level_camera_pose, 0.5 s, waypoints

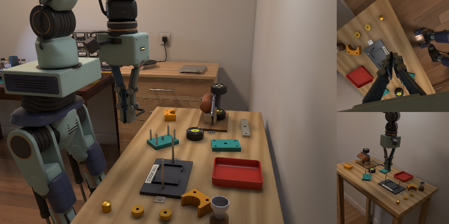R -98 249 676, 0 100 0, -89 0 46, 4. Base. Camera 430, -1 34 94, 100 1 0
R476562419500600500411500546004 B500500500

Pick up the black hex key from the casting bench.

R500562461500600500430500572000
